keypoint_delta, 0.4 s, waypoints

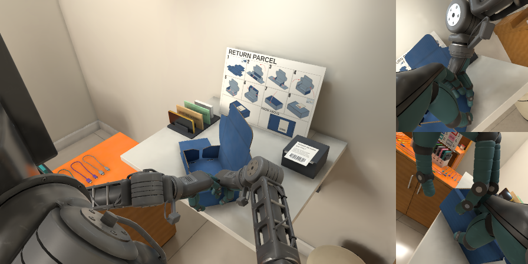R 23 682 581, -10 99 9, -72 -13 68, 0, tips 20 43 123, 16 61 125, 4 55 120, -12 55 119. L -17 620 527, 24 95 21, -75 31 -58, 39, tips 16 -22 124, 21 -74 125, 4 -76 125, -12 -78 121. Base. Camera 1525, -4 58 81, 100 8 0

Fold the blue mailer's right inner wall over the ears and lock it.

R501499497502500503500500500t493529484i504475489m501491495r500499500 L495497496492503493506498504t500506500i500497500m500498500r500499500
